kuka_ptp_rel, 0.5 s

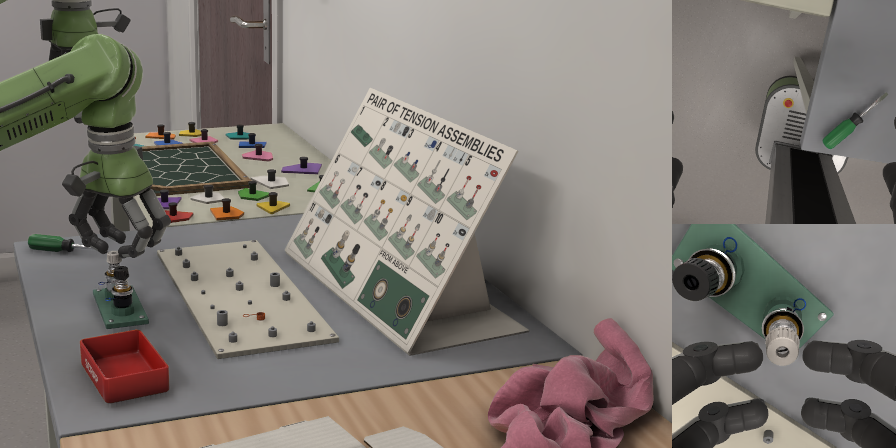R joints -11 -19 29 99 133 134 7, 397 -123 66, 5 5 -100, -71 70 0, 20, tips 19 -18 130, 18 18 130, -18 17 130, -18 -17 130. L joints 0 -51 88 79 110 159 -148, 369 198 201, -1 0 -100, 20 -98 0, 126, tips 18 74 147, 18 -74 147, -18 -74 147, -18 74 147. Torso joints 802. Base. Camera 261 -1535 587, 28 90 -32, 96 -29 2

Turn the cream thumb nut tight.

R: PTP_REL {A1 -0.01, A2 -5.30, A3 9.80, A4 -6.72, A5 -0.51, A6 2.82, A7 -59.01}
